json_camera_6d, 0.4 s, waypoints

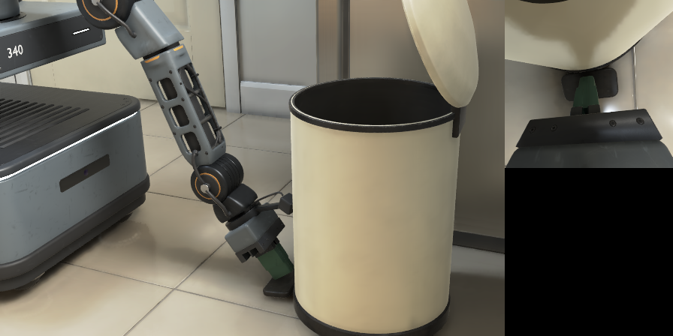R 49 171 1187, 57 82 8, -40 36 -84, 0. Camera 641, -4 -93 -38
{"arm": {"position": [0.049, 0.171, 1.187], "rotation": [0.719, -0.448, -0.531, -0.397, 0.362, -0.844], "gripper": 0.000}}

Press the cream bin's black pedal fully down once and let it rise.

{"arm": {"position": [0.046, 0.162, 1.184], "rotation": [0.719, -0.449, -0.531, -0.397, 0.361, -0.844], "gripper": 0.040}}
